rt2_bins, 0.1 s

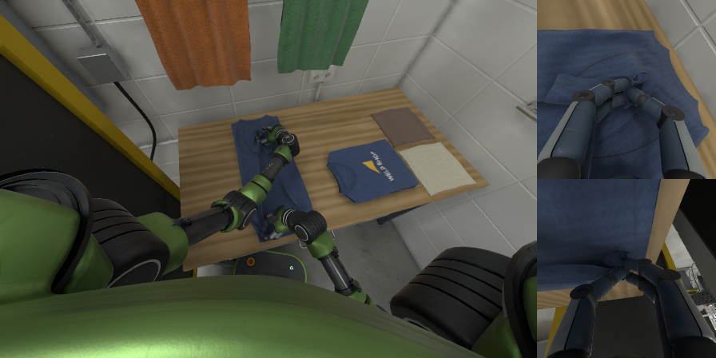R 241 41 830, -26 48 -84, -92 -39 7, 0, tips 0 -8 145, 12 5 146, -12 5 147. L 706 137 838, 29 72 -63, 95 -12 29, 0, tips 0 8 144, 12 -6 146, -12 -7 145. Base. Head 8 62. Camera 96 8 1550, 46 7 -88, 14 -99 0

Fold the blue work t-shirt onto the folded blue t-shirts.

0 128 128 128 128 128 128 211 128 112 130 128 142 130 128 142 130 128 128 128 128 128 128 208 128 143 130 128 115 130 128 116 130 128 128 128 128 128
